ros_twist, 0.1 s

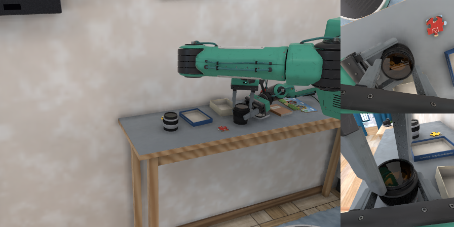R 491 12 43, 26 91 -31, 96 -27 1, 69. L 490 7 85, 0 0 -100, 78 62 0, 59. Base. Camera -226 1115 619, 66 -63 -41, -69 -73 1

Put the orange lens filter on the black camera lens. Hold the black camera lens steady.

right_twist: {linear: {x: 0.000, y: 0.000, z: 0.000}, angular: {x: 0.00, y: 0.00, z: 0.00}}
right_gripper: {position: 0.063}
left_twist: {linear: {x: 0.009, y: -0.003, z: -0.001}, angular: {x: -0.02, y: -0.01, z: -0.36}}
left_gripper: {position: 0.051}
cmd_vel: {linear: {x: 0.000, y: 0.000}, angular: {z: 0.00}}
